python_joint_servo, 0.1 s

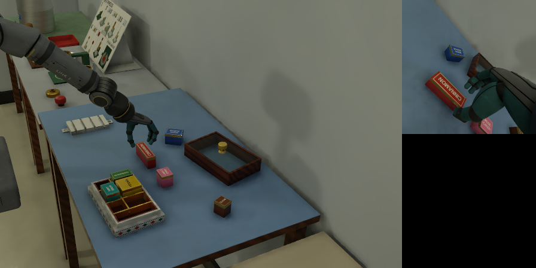R joints 17 20 6 112 29 14 -41, 532 -63 86, 0 0 -100, 100 4 0, 40, tips 13 14 104, 20 66 105, 5 66 106. Torso joints 500. Base. Camera 153 -1139 771, 41 76 -50, 89 -46 3
arm.servo_j([0.304, 0.351, 0.102, 1.949, 0.498, 0.245, -0.707])
arm.gripper.move(0.040)
arm.move_thumb(0.013, 0.014, 0.104)
arm.move_index(0.020, 0.066, 0.105)
arm.move_middle(0.005, 0.066, 0.106)
torso.move(0.500)
base.move(0.000, 0.000, 0.000)

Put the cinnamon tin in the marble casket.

arm.servo_j([0.204, 0.440, 0.064, 1.895, 0.470, 0.185, -0.621])
arm.move_thumb(0.013, 0.012, 0.104)
arm.move_middle(0.005, 0.067, 0.106)
